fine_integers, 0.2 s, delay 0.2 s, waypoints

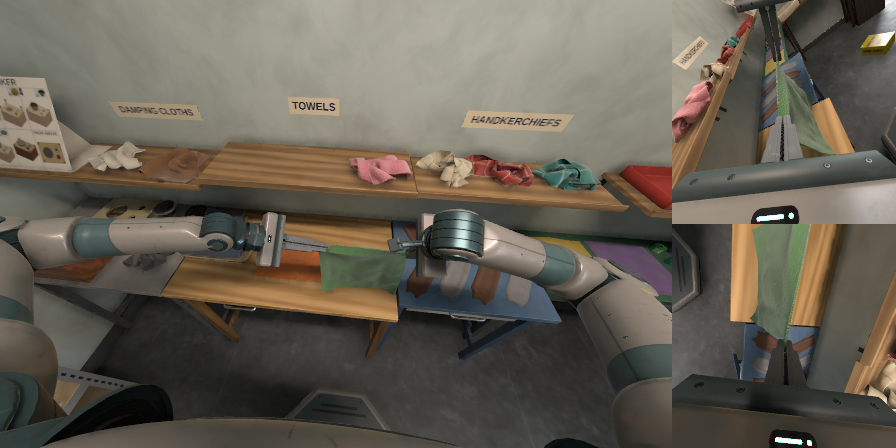R 503 -161 1100, 47 0 -88, 88 0 47, 3. L 503 87 1096, 29 -82 -49, -87 0 -50, 2. Base. Camera 135 8 1606, 67 7 -74, 10 -100 0
50255,-16132,110046,19417,19510,4855,271,50327,8720,109649,14905,-19747,13765,240,0,0,0

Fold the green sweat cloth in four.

50241,-16146,110018,19444,19536,4916,0,50404,8872,109622,14955,-19777,13740,0,-5306,-8,63
